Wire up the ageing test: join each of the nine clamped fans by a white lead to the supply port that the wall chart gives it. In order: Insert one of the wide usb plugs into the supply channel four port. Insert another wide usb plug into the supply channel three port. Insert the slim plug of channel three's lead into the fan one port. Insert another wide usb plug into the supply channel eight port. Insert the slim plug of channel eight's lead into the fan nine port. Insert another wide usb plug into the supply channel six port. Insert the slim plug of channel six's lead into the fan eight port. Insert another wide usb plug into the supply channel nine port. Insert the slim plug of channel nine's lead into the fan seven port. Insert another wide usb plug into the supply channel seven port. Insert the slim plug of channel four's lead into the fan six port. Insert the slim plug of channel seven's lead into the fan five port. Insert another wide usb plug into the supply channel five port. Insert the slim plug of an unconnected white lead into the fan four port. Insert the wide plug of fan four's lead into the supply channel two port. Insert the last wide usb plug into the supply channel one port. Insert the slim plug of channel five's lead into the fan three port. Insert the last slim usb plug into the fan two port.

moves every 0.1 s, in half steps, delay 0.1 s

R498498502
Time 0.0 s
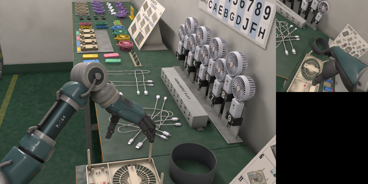C530 R498625405501600500599500511096t515488623i521606624m504606625r487607622l472604602e429618345

Rm500498500
Ri498500500m500481499r500489501l500498501
Ri496500500m500456485r500458494l502476507
Ri495500500m502446462r502437467l506446496
Rm502461457r503451448l507440467
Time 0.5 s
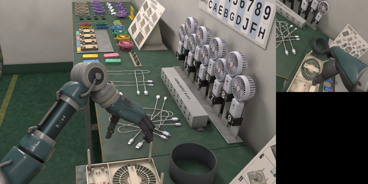C530 R498625405500600500599500511091t515488623i519605624m504582622r487588622l472596606e429618345

Ri498500500m502484471l505464455
Rl501491466
Rm500499494l500501485
Rm500500495r500501495
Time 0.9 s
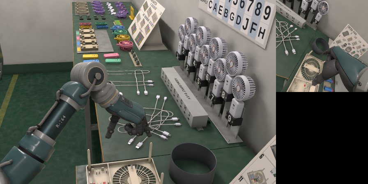C530 R498625405500600500599500511072t515488623i515605624m506543579r490539571l479538565e429618345

R498496502
R498488502r500500498e498490498
R498476502r500500499e498478498
R498466502e498466498
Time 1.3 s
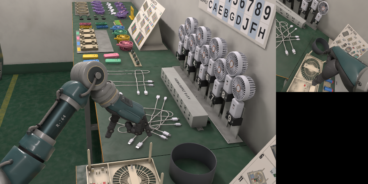C530 R498625405500600500599500511072t515488623i515606624m506543574r490540567l479539560e429617345

R498458502e500462500
R498450502e502458500
R498454502e500460500
R498456502e498460500
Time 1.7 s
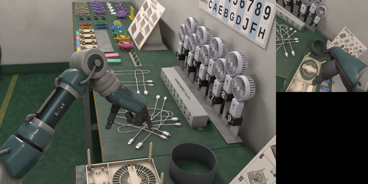C530 R498615405500600500599500511072t515488623i515606624m506543574r490540566l479539560e429609346

R498458502e498458498
R498460502e498460498
R498460502e498462498
R498460504e498462500
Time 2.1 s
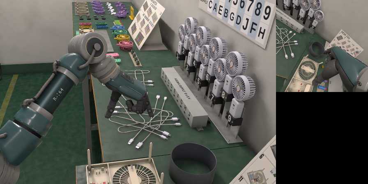C530 R498606405500600500599500511072t515488623i515606624m506543574r490540566l479539560e429600346

R498458504e498458498
R496460502e496460498
R496458502e496460498
R498458502e498458498
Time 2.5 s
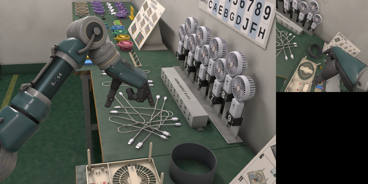C530 R498598405500600500599500511072t515488623i515606624m506543574r490540566l479539560e429592346

R498460502e498460498
R498460502e498462500
R498458502e498460500
R498456502e498458498
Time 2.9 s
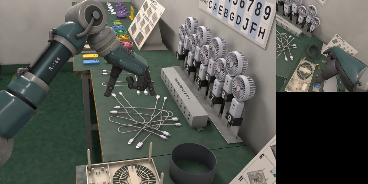C530 R498589405500600500599500511072t515488623i515606624m506543574r490540566l479539560e429583346

R498458502e498460498
R498460502e498460498
R498462504e498462498
R498464504e496464498
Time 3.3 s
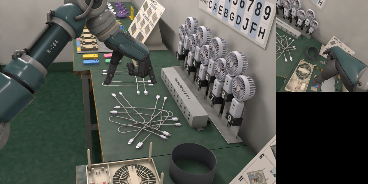C530 R498580405500600500599500511072t515488623i515606624m506543574r490540566l479539560e429574346

R496474502e492466497
R496486502e492480497
hold
hold
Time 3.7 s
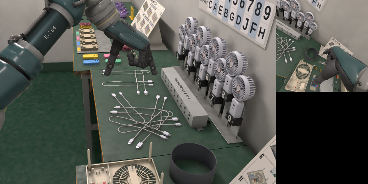C530 R498575405500600500599500511072t515488623i515606624m506543574r490540566l479539560e428568345

hold
hold
hold
B501500502
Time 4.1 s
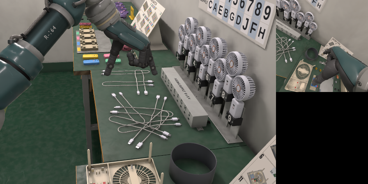C530 R498575405500600500599500511072t515488623i515606624m506543574r490540566l479539560e428568345

B503502507
B506504516
B509506525
B512507534
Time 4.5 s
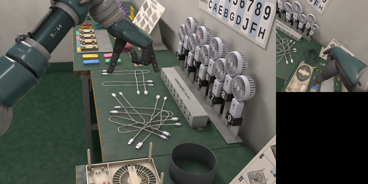C530 R500575410500600500599500514072t515488623i515606624m506543574r490540566l479539560e432568348

B515509541
R498498502 B517511548
B519512555
B522514561
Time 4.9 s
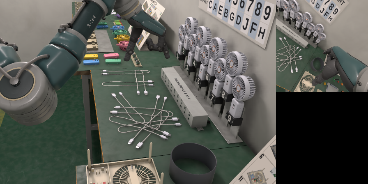C530 R510575433500600500596500526072t515488623i515606624m506543574r490540566l479539560e448568362

B524515567
B525517572
B526518576
B528519579
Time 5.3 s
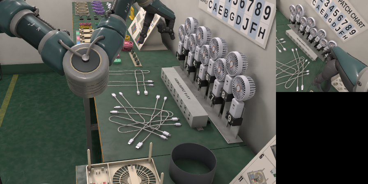C530 R519575473500600500589500545072t515488623i515606624m506543574r490540566l479539560e472568389

B529519581
B529519583
B529520584
B529520584
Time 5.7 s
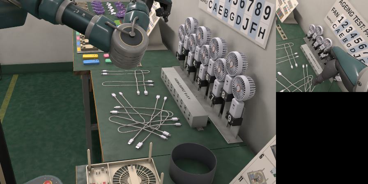C530 R518575521500600500575500566072t515488623i515606624m506543574r490540566l479539560e493568427

B528520582
B528519580
B527518578
B526517574
